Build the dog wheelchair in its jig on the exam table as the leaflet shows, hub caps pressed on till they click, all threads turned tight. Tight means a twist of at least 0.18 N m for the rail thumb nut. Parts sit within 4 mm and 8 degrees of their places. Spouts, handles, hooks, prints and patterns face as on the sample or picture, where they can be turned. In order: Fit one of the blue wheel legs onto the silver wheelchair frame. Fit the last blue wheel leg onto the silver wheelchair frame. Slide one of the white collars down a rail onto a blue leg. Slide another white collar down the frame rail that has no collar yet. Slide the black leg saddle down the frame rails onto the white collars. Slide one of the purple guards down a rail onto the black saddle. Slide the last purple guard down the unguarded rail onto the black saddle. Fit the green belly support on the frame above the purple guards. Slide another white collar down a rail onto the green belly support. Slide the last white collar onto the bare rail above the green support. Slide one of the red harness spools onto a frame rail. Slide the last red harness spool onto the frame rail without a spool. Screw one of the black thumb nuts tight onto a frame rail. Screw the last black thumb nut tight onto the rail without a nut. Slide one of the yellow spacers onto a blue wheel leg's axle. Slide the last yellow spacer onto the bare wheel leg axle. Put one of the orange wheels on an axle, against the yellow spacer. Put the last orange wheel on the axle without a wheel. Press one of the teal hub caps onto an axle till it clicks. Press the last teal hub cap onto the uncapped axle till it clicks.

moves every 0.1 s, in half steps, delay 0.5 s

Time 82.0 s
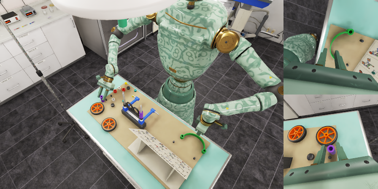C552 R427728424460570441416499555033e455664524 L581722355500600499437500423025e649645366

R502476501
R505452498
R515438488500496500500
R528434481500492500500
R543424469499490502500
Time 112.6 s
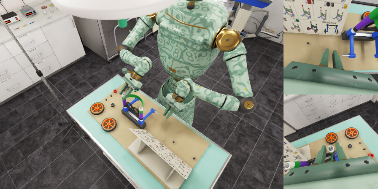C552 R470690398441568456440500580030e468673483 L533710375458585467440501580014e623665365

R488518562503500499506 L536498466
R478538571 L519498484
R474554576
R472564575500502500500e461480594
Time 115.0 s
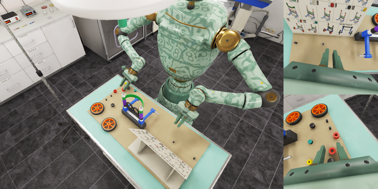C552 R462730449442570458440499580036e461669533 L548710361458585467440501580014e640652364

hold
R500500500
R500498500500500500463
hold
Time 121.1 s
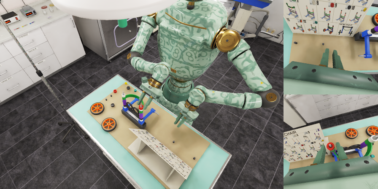C552 R498684377449568447427499568034e487673461 L548710361458585467440501580014e640652364

R433530590500500500500
R432538586
R432546581503500499500
R434554576
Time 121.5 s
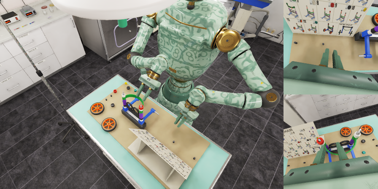C552 R495683391450568446427500568037e485679471 L548710361458585467440501580014e640652364

R434562569
R433566567
R435566566
R436566564
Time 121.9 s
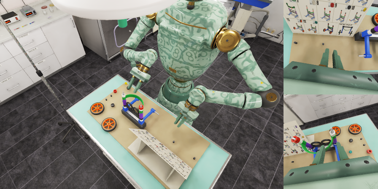C552 R482689409450568446427500568037e470680493 L548710361458585467440501580014e640652364

R434570563503500499500
R437566560
R444562554502500501500
R453556547
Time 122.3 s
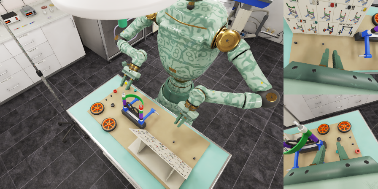C552 R467702425451569447427500568037e460672517 L548710361458585467440501580014e640652364

R470552529
R486548516
R496532505
R500514500
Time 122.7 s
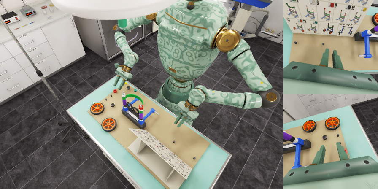C552 R454716438451570448427500568037e457664534 L548710361458585467440501580014e640652364

hold
hold
hold
R501512503
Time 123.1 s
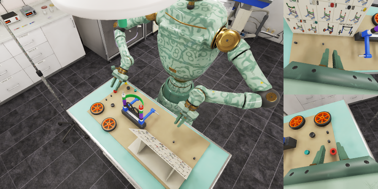C552 R447728445451570448427499568037e458662539 L548710361458585467440501580014e640652364

R501524503
R502530501
R500524500
R500516500
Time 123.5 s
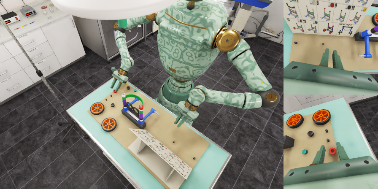C552 R447730445451570448427499568037e459663538 L548710361458585467440501580014e640652364

R500508500
R502502501
hold
R500500500500500500463
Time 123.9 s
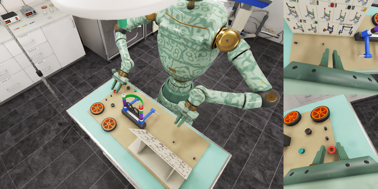C552 R447735445451570448427499568037e460665538 L548710361458585467440501580014e640652364

R500500500
hold
hold
hold
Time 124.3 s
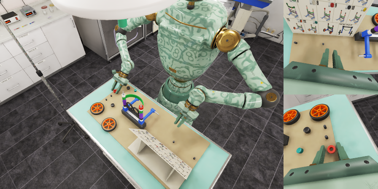C552 R447736445451570448427499568037e460666537 L548710361458585467440501580014e640652364

hold
R500476500
R501452496
R508436484
R514432469
R522426453
R526420441499502502500
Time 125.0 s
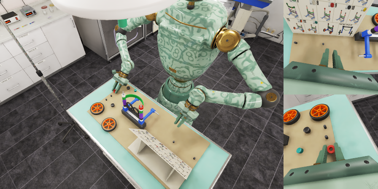C552 R447736445451570448427499568023e460666537 L548710361458585467440501580014e640652364

R528416436
R531416435
R530414436
R529412438497500501500
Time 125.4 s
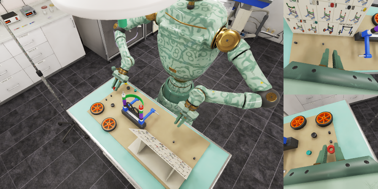C552 R448725442451570448427499568023e458663537 L548710361458585467440501580014e640652364

R529412440e494500417
R527414439e499496410
R532418437
R538424433
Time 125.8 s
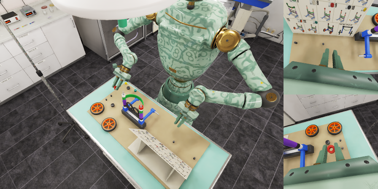C552 R454707429450569448427498569023e456666525 L548710361458585467440501580014e640652364

R541440436
R538458444497498501500
R530484458
R522502474
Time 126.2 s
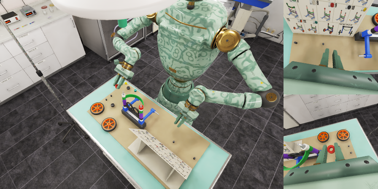C552 R460689415449568448427499569023e456667507 L548710361458585467440501580014e640652364

R511508487
R503506497
hold
hold
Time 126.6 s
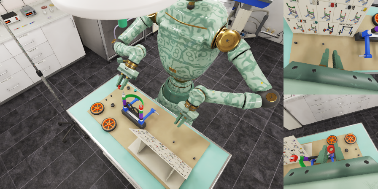C552 R468676402449568447427499568023e460666487 L548710361458585467440501580014e640652364

hold
R499518502
R499536502
R499542502
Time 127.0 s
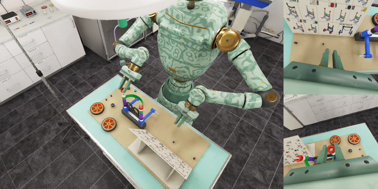C552 R470677398449568447427499568023e462667484 L548710361458585467440501580014e640652364

R502536501
R502522501
hold
R499502502502500501500
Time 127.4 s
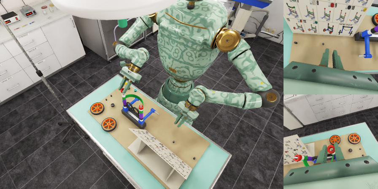C552 R470680398449568447427499568023e462667484 L548710361458585467440501580014e640652364

R500502500
hold
R500502500501500498511
hold
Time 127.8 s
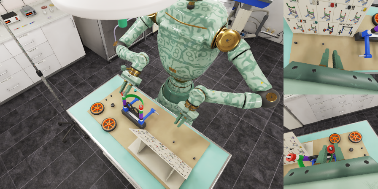C552 R470686398449567446427499568023e462669487 L548710361458585467440501580014e640652364

hold
hold
hold
hold
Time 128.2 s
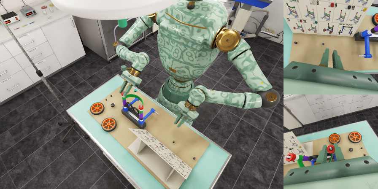C552 R470686398449567447427498568023e462669487 L548710361458585467440501580014e640652364

hold
R513490516
R525484531
R526492539505498498500
R518506543510494495500
R508524548515490493500
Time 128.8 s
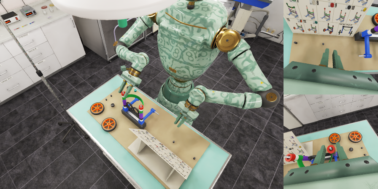C552 R470686398449568447427499568034e462669487 L548710361458585467440501580014e640652364

R500542553521486489503
R497552559526484486500
R496554563527484484500
R495556564529482485500
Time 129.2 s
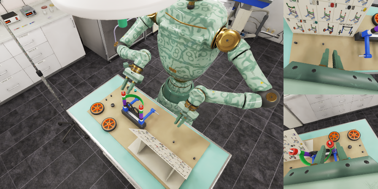C552 R474684403450569447426498568034e463671488 L548710361458585467440501580014e640652364

R495556564529482485500
R497556565529482485500
R497556567527482484500
R495554566527482484500
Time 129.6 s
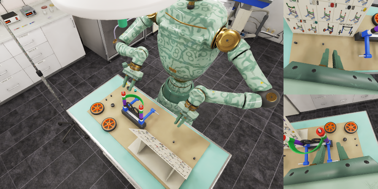C552 R475692414460579454420495560037e460670498 L548710361458585467440501580014e640652364

R495554566529482485500
R495552566529482485500
R495552566527482484500
R496550563525482486500
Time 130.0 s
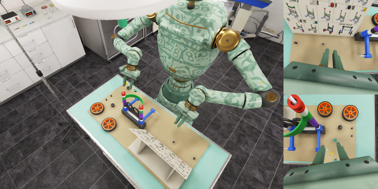C552 R474704428475591468412493547037e456668510 L548710361458585467440501580014e640652364

R497548554523486489500e508506520
R498548535515490493500
R499546519508494496500
R501530509
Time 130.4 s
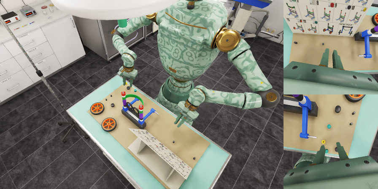C552 R473716442489598485406495534037e455665519 L548710361458585467440501580014e640652364

R501512503
R500502500500500500500
hold
hold
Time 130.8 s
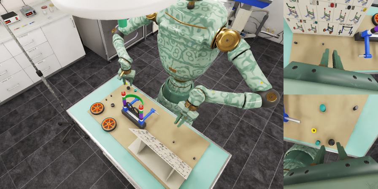C552 R472727454499600500403499523037e456666524 L548710361458585467440501580014e640651364

hold
R500512500
R500526500
R502530501
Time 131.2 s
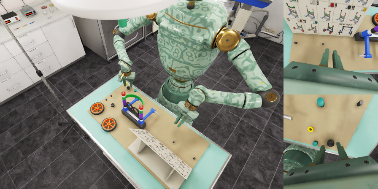C552 R473731455499600501402499522037e458668524 L548710361458585467440501580014e640652364

R502524501
R502516501
R500508500
hold
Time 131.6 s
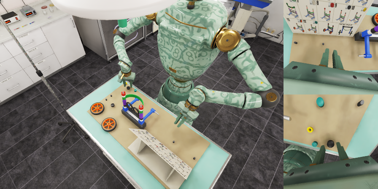C552 R472733455499600501402499522037e458668524 L548710361458585467440501580014e640651364

R500500500
R500500500500500500463
hold
hold
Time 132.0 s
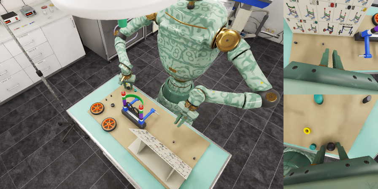C552 R473737455499600501402499522037e459670524 L548710361458585467440501580014e640652364

hold
hold
hold
R500480500
R503462499
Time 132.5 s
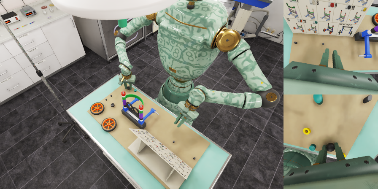C552 R473738455499600501402499522025e460670524 L548710361458585467440501580014e640652364

R505454493500498500500
R507456486500496500500
R516450468500490500500
R526444452500484500500
R534436438500480500500
R538430433500476500500
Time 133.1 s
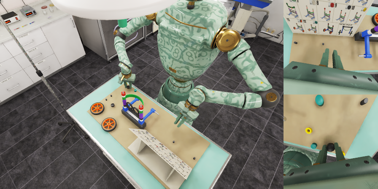C552 R473734454499600501402499522025e458669524 L548710361458585467440501580014e640652364

R536428430500476500500
R536426430500476500500
R536428430499478502500
R537430428499478502500e507464407
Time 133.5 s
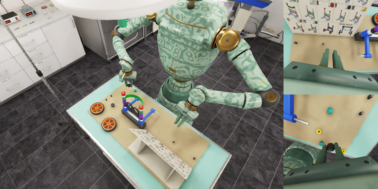C552 R476723448499600501401499515025e456667517 L548710361458585467440501580014e640652364

R536430426500476500500e512462409
R532432424500476500500
R529434421498476499500
R526436418498478499500
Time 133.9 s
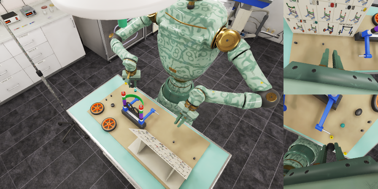C552 R483708433499600501400499498025e454661498 L548710361458585467440501580014e640652364

R523440415497478501500
R518446411497478501500
R515452407497478501500
R512460404497476501500
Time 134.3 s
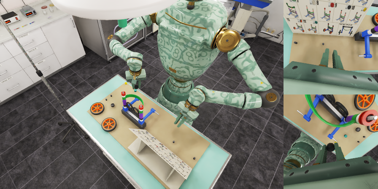C552 R490693417497600501402498480025e456652478 L548710361458585467440501580014e640652364

R509476412497478501500e574490438
R506492426497480501500e570500449
R503508452497486501500
R499518474497492501500
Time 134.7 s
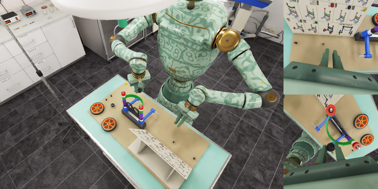C552 R495681399497600500407497464025e464643461 L548710361458585467440501580014e640652364

R497518490
R499510497
R500504500
hold
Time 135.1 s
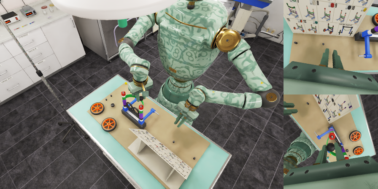C552 R497675380497600500414498450025e479639447 L548710361458585467440501580014e640652364

hold
hold
R499510502
R499520502
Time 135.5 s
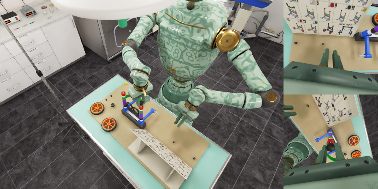C552 R497678376497600499415497447025e482641445 L548710361458585467440501580014e640652364

R499524502
R500520500
hold
R500504500
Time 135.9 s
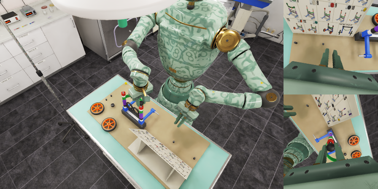C552 R497678376497600499415497447025e482641445 L548710361458585467440501580014e640652364

hold
hold
R502504501500546500500
R502504501498590499500
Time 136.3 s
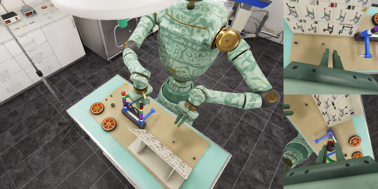C552 R497683376497600499415497447025e483644446 L548710361458585467440501580014e640652364

R502504501498608499500
R502504501499610497500
R500504500499614497500
R500504500498612499500
R500504500498612499500
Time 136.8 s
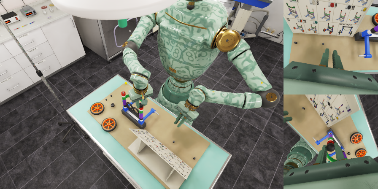C552 R497683376497600499406497466025e483643446 L548710361458585467440501580014e640652364

R501502498498612499500
R501502498498614499500
R501502498496614499500
R500502500496612499500
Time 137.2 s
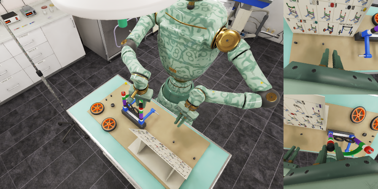C552 R497683376497600499410497544025e481640446 L548710361458585467440501580014e640652364

R500502500496612499500
R498502499496612499500
R498502499496612499500
R498502499496612499500
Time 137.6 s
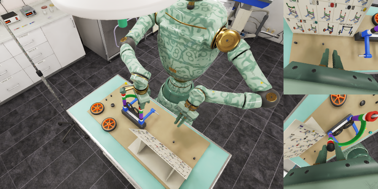C552 R497683376497600500471499596025e480637445 L548710361458585467440501580014e640652364

R498502499496612499500
R498502499498612499500
R498502499497612501500
R498502499497614501500
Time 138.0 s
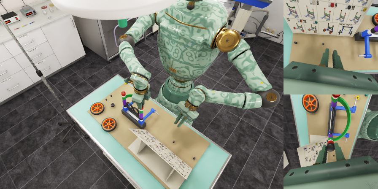C552 R497683376497600500550502587025e478633446 L548710361458585467440501580014e640652364

R497502501497612501500
R497502501497612501500
R497502501498610499500
R497502501498612499500
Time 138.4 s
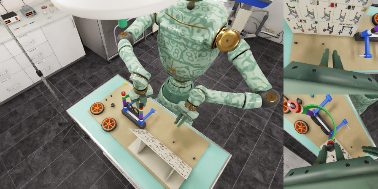C552 R497683376498600500597502524025e478629446 L548710361458585467440501580014e640652364

R499502502498612499500
R499502502498612499500
R499502502498612499500
R499502502498610499500
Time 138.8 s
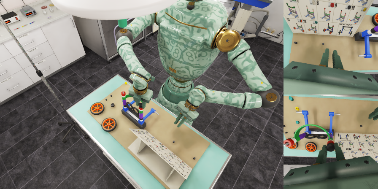C552 R497683376498600499584501445025e477625446 L548710361458585467440501580014e640652364

R499502502498604499500
R499502502500566500500
hold
hold
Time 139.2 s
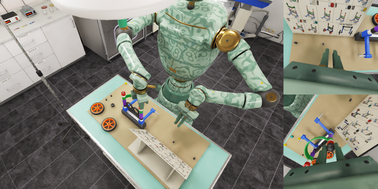C552 R496683376497600499517499402025e477620446 L548710361458585467440501580014e640652364

hold
R500502500500500500510
R500502500500500500509
hold
